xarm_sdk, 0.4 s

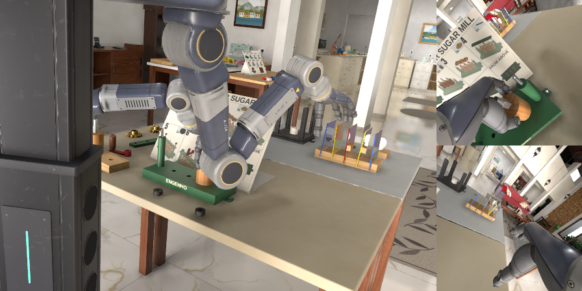R 381 -580 244, 22 -26 -94, 67 -66 34, 96, tips 15 -12 123, 21 106 124, 4 106 125, -13 107 122, -28 104 102. L 370 -240 92, 0 0 -100, -78 63 0, 48, tips 15 -14 124, 24 -77 125, 7 -77 125, -10 -43 56, -22 -42 51. Base. Camera -686 -309 479, 95 4 -30, 7 -99 10
right.set_servo_cartesian([381.3, -579.7, 243.6, 160.1, 1.7, 44.8])
right.set_gripper_position(850)
right.move_thumb(15.0, -12.0, 123.1)
right.move_index(21.1, 105.7, 124.2)
right.move_middle(4.0, 106.3, 125.3)
right.move_ring(-12.5, 106.7, 121.6)
right.move_little(-28.1, 104.4, 102.2)
left.set_servo_cartesian([370.0, -240.0, 92.0, -179.9, -0.1, -128.9])
left.set_gripper_position(425)
left.move_thumb(15.4, -14.5, 124.4)
left.move_index(23.8, -77.4, 125.3)
left.move_middle(6.5, -77.5, 125.4)
left.move_ring(-10.2, -42.7, 56.2)
left.move_little(-22.0, -42.1, 50.7)
base.move(0.0, 0.0, 0.0)

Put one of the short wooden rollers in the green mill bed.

right.set_servo_cartesian([381.3, -579.5, 243.8, 160.1, 1.8, 44.8])
left.set_servo_cartesian([370.6, -238.9, 90.3, -179.9, -0.1, -128.9])
left.set_gripper_position(476)
left.move_thumb(15.3, -12.1, 124.4)
left.move_index(24.0, -81.1, 125.4)
left.move_middle(6.6, -81.1, 125.4)
left.move_ring(-10.3, -42.9, 56.1)
left.move_little(-21.6, -42.1, 50.6)
base.move(-0.1, 0.0, 0.0)
